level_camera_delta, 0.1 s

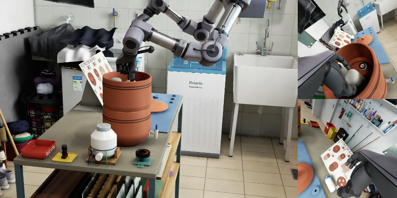R -53 368 2450, 0 100 0, -95 0 -30, 66, tips 15 6 125, 24 87 126, 5 87 126, -11 40 66, -27 38 59. L -75 452 1754, 0 100 0, 32 0 -95, 31, tips 16 -14 124, 23 -74 126, 5 -45 63, -12 -43 56, -28 -40 51. Base. Camera 754, 1 29 96, 100 -2 0

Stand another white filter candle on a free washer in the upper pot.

R500500500500500500499t500500500i500500500m500500500r500500500l500500500 L501496498500450500503t500503500i500498500m500500500r500500500l500500500 B500500500
